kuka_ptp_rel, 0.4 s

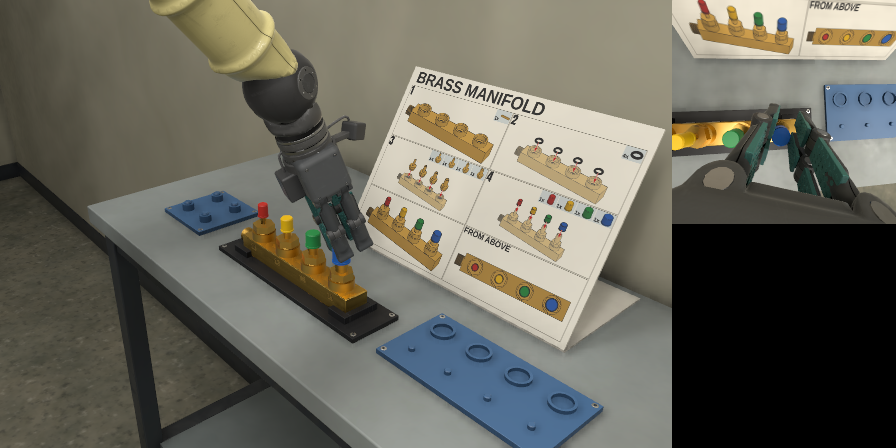R joints 163 17 -9 119 -38 -23 36, 679 -414 112, 35 -12 -93, -34 -94 0, 23. Torso joints 527. Camera 126 -1006 537, 60 66 -45, 74 -67 0

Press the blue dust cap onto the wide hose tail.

PTP_REL {A1 -0.21, A2 0.19, A3 -0.05, A4 0.15, A5 -0.18, A6 0.35, A7 -0.37}
GRIP(13.3)
